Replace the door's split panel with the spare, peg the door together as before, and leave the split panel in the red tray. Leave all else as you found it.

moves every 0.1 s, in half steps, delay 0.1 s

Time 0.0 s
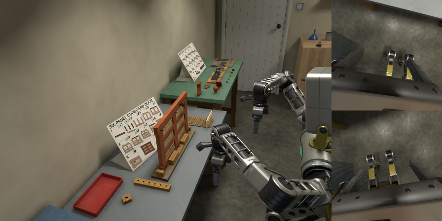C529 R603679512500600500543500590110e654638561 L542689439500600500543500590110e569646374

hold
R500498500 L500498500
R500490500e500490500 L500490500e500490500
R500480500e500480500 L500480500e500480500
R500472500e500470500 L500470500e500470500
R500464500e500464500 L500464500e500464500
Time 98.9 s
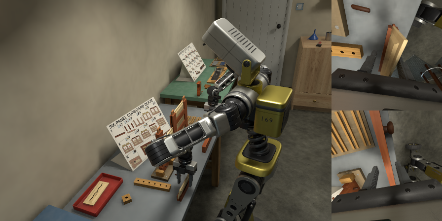C529 R560716592500600500592500460044e620625613 L504730468493598484590500457050e481638420

L500522500
L500512500
hold
hold
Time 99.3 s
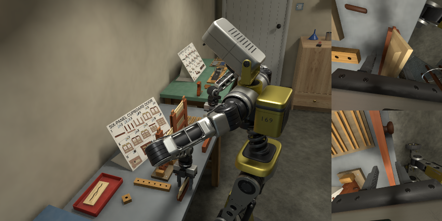C529 R560716592500600500592500460044e620625613 L504734468493598484590500457050e481640423

L500500500500500500460
L500500500500500500460
L500500500500500500467
hold
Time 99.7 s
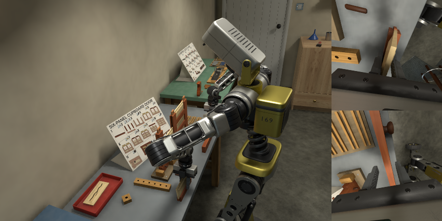C529 R560716592500600500592500460044e620625613 L504734468493598484590500457021e481640423

L500498500
L500488500
L498474501
L496450512
L493430526
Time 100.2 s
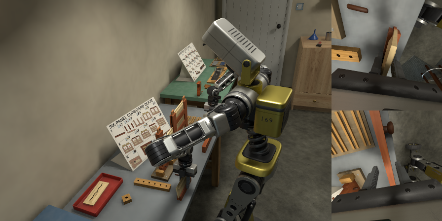C529 R560716592500600500592500460044e620625613 L503731468493598484590500457021e481638422

L488414539498498497500
L484408549497498495500
L484408556497498495500e483458535
L484408556497500495500e483454540
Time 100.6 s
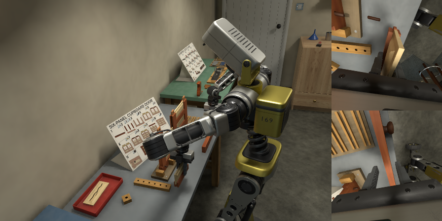C529 R560716592500600500592500460044e620625613 L501714476495598483591498458021e479631423

L484408556497500495500e486458540
Re500500500 L484408556497498495500e490458540
L484408556499498496500e492458539
L483408557499500496500e494458542
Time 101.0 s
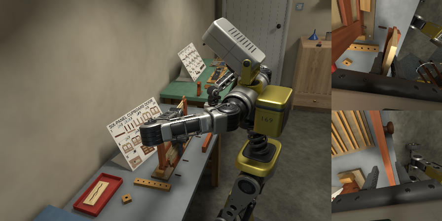C529 R561716592500600500592500460044e619625613 L498694488499598481591493459021e476622432

L484408556497500495500e496456548
L484408556497498495500
L483408557498498497500
L482410560498498497500
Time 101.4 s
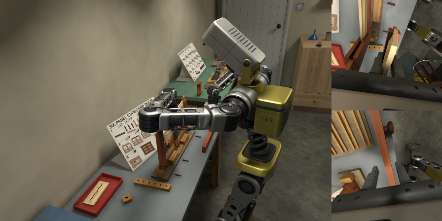C529 R560716592500600500592500460044e619625613 L494673500502598480591489459021e475613442

L481418565498498497500
L478432572
L475464574502500503500
L476496569505500511500e511488553
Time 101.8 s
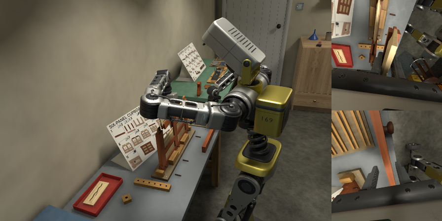C529 R560716592500600500592500460044e619625613 L490656514505598478591487461021e477605455

L483514543508500516500
L491518515509500518500
L496512501506500513500
hold
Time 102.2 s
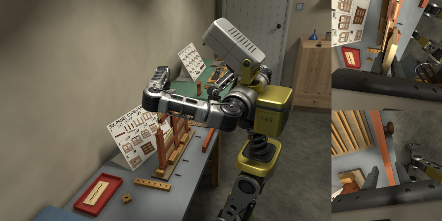C529 R560716592500600500592500460044e619625613 L486656524495598483592497460021e478604462

L500500500
hold
L502502499
L502512503497500502500
L503524508493500504500
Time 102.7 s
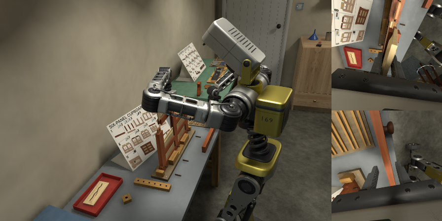C529 R560716592500600500592500460044e619625613 L486657524493598484592500460021e478604462

L502528506492500503500
L501528502
L500526500498500501500
L500520500
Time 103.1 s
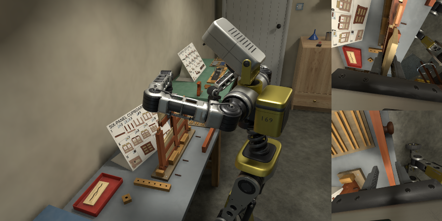C529 R560716592500600500592500460044e619625613 L486663525492598479592499460021e478606465

L501510504
L501504504
L502504503502498499500
L501506502503498498500
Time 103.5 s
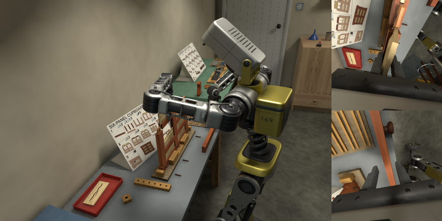C529 R560716592500600500592500460044e619625613 L486666526491597479592500460021e478608466

L499506498503500498500
L499504496504502499500
L501504497
L500504500502498499500
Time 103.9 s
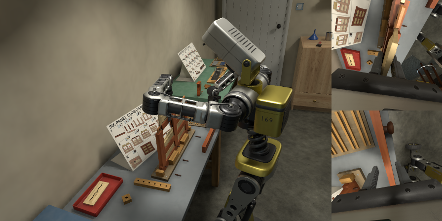C529 R560716592500600500592500460044e619625613 L486667525492598482592500460021e477609465

L500504500502498499500
L500504500503500498500
hold
L500502500
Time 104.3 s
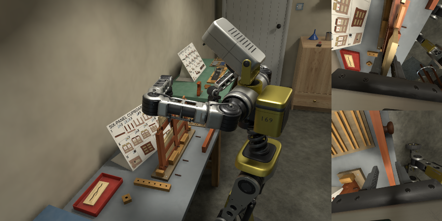C529 R560716592500600500592500460044e619625613 L486668525493598484592500461021e477610464

L500500500
hold
hold
hold
L500508500
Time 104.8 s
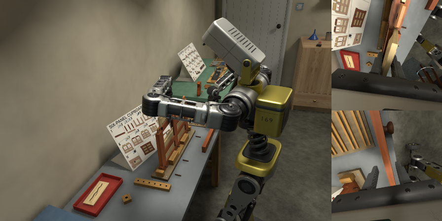C529 R560716592500600500592500460044e619625613 L486669525493598484592500461021e477610463

R500504500 L500518500
R500520500 L500526500
R500536500 L500528500e499506503
R500548500 L502534499
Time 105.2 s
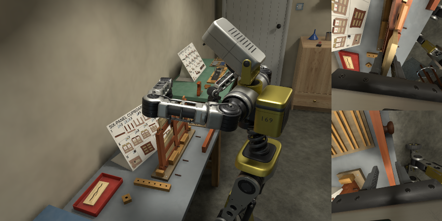C529 R560718592500600500592500460044e619625613 L486672525494598484592500461021e477612464

R500552500 L500538500
R500550500 L500542500
R500542500501500502500 L500542500
R500530500 L502534499
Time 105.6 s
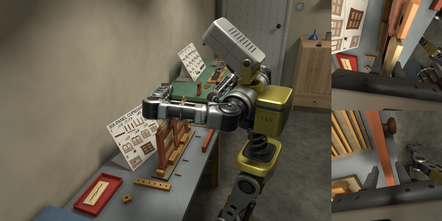C529 R560729592500600500592499460044e614630613 L486680525493598484592500461021e476615464

R500520500 L500522500
R500510500 L500510500
hold
R500500500
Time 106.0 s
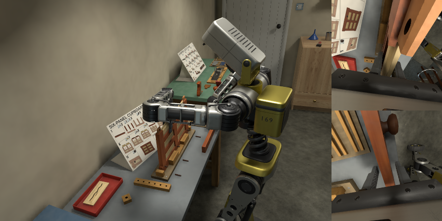C529 R560734592500600500592500460044e612633613 L486686525493598484592500461021e476618465

R500500500500500500460 L500500500500500500529
R500500500500500500460
R500500500500500500468
hold
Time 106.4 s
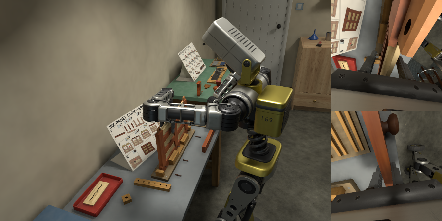C529 R560734592500600500592500460022e612633613 L486686525493598484592500461050e476618465

L500496500
L500478500
R500498500 L500454500
R500488500 L500434500
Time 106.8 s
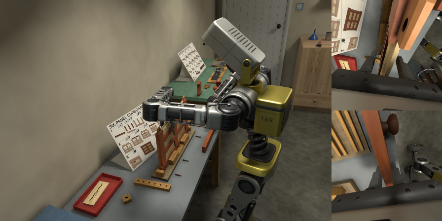C529 R560734592500600500592500460022e612633613 L486683525493598484592500461050e476617465

R498474501 L500422500e505456497
R488450500 L502416499
R479428497 L503418498500498500497
R466412499 L511436483501488502500
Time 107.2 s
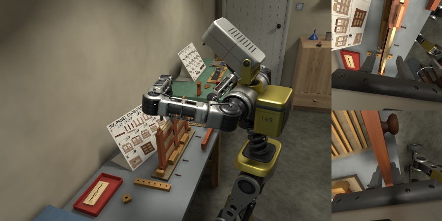C529 R559726592500600500592501460022e614630613 L486666525493598484592500461050e477609463

R454406499 L522460468503478501500
R450404497 L534484456503470501500
R448406498 L537500451503466501496
R450406500e470460498 L536520452504464502500e496500457
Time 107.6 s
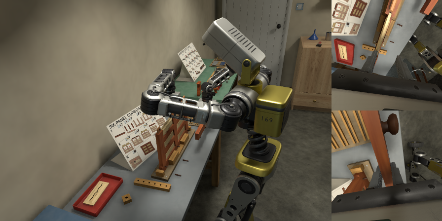C529 R549706592500600500592500460022e613623614 L492658518495599485597502478043e477604458

R450404500e469456497 L528538455504464502500e496508462
R450404500 L518544466503466501500e495516467
R450406500 L509544477504466499496e496520476
R450406500 L504550481504466499500e496520476
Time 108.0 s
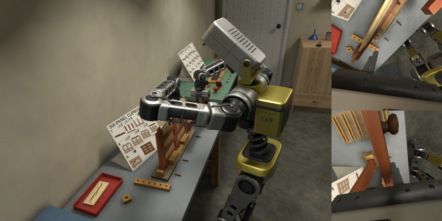C529 R538685592500600500592500460022e607614613 L497666510497599487600503504039e476606449

R450406497 L503560479503464501500e495528477
R447408489 L503566479504464502500e495534477
R442414478 L501566480504466502496e497532481
R438428460 L500566478506466501500e499530477
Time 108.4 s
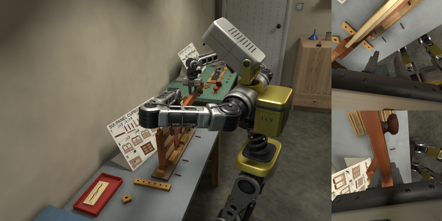C529 R527665590500600500592500460022e598606610 L498679505499599490595504531035e475612444

R435444442 L500566478506466501500
R439464425 L503566479504466502500
R442478416 L503566479503466501496
R443486413 L501566480506466501500
